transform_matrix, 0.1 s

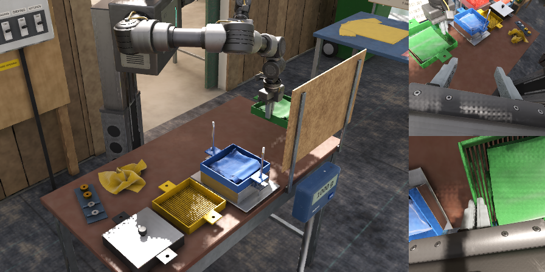R 563 -89 170, 0 -1 -100, 52 85 -1, 4. L 386 156 357, 5 -81 -58, -100 -7 0, 71. Base. Camera 637 -1599 1049, -18 81 -55, 97 22 1
right matrix: -0.854 0.520 0.002 0.563 0.520 0.854 -0.009 -0.089 -0.006 -0.007 -1.000 0.170; gripper: 0.004
left matrix: 0.041 -0.998 0.054 0.386 -0.576 -0.068 -0.815 0.156 0.817 0.002 -0.577 0.357; gripper: 0.071
base: 0.000 0.000 0.000

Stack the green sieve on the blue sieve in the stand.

right matrix: -0.854 0.520 0.002 0.560 0.520 0.854 -0.005 -0.116 -0.004 -0.003 -1.000 0.195; gripper: 0.000
left matrix: 0.040 -0.998 0.052 0.386 -0.576 -0.065 -0.815 0.156 0.816 0.003 -0.577 0.357
